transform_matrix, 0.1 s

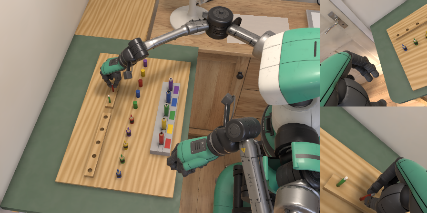R 713 -167 62, 4 -1 -100, 100 1 4, 0, tips 15 36 125, 16 53 126, 6 43 69, -10 40 61, -21 40 55. L 380 249 279, 0 -1 -100, -99 -15 1, 42, tips 15 -18 124, 23 -75 125, 6 -75 125, -10 -40 66, -21 -39 59. Base. Camera 387 698 1121, 9 -59 -80, -99 -15 0
right matrix: -0.014 0.999 0.042 0.713 1.000 0.014 -0.007 -0.167 -0.007 0.042 -0.999 0.062; gripper: 0.000; thumb: 0.015 0.036 0.125; index: 0.016 0.053 0.126; middle: 0.006 0.043 0.069; ring: -0.010 0.040 0.061; little: -0.021 0.040 0.055
left matrix: 0.147 -0.989 -0.005 0.380 -0.989 -0.147 -0.010 0.249 0.009 0.006 -1.000 0.279; gripper: 0.042; thumb: 0.015 -0.018 0.124; index: 0.023 -0.075 0.125; middle: 0.006 -0.075 0.125; ring: -0.010 -0.040 0.066; little: -0.021 -0.039 0.059
base: 0.000 0.000 0.000

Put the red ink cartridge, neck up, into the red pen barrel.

right matrix: -0.014 0.999 0.042 0.705 1.000 0.014 -0.007 -0.160 -0.008 0.042 -0.999 0.082; thumb: 0.016 0.046 0.123; index: 0.017 0.046 0.124; middle: 0.006 0.043 0.067; ring: -0.010 0.041 0.060; little: -0.021 0.040 0.054
left matrix: 0.147 -0.989 -0.005 0.380 -0.989 -0.147 -0.010 0.249 0.010 0.006 -1.000 0.279; thumb: 0.015 -0.017 0.124; little: -0.021 -0.040 0.059
